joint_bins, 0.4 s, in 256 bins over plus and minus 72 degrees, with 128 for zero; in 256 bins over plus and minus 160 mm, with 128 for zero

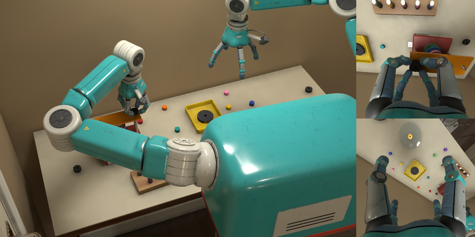R joints 143 25 -118 80 -28 71 146, 419 11 306, 0 0 -100, 0 100 0, 126, tips 0 -73 123, 72 0 123, 0 72 123, -72 0 123. L joints 64 75 -48 113 -85 99 -163, 420 330 176, -1 -1 -100, -82 57 0, 27, tips 0 21 122, 20 0 122, 0 -20 122, -19 0 122. Torso joints 409. Base. Camera -665 475 1230, 68 -18 -71, -26 -97 0

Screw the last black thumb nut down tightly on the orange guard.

128 128 128 128 128 128 128 255 128 128 128 128 128 128 128 128 128 128 128 128 132 133 131 127 134 132 141 64 128 129 129 130 128 129 128 126 129 125 128 129 128 128 128 128
